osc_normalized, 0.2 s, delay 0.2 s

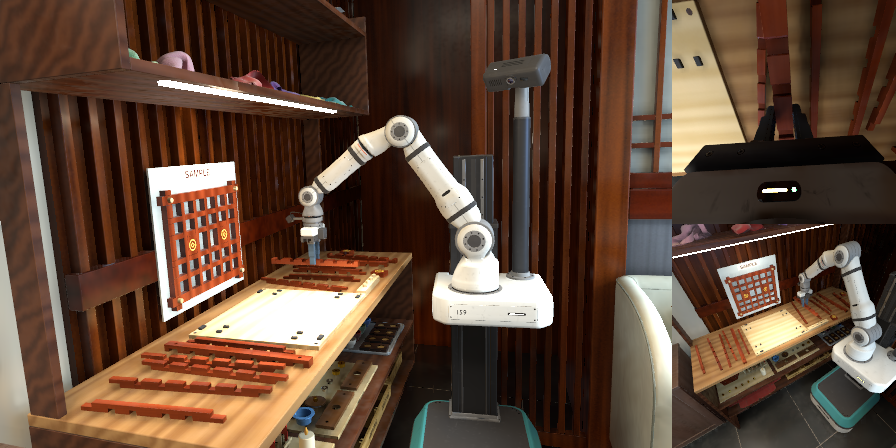R 34 -533 76, 0 0 -100, -100 9 0, 23. Base. Camera 1608 -41 455, -96 -25 -15, -24 97 -5

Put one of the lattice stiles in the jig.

[0.270, 0.031, -0.006, 0.000, 0.004, 0.007, 1.00, 0.000, 0.000, 0.000]
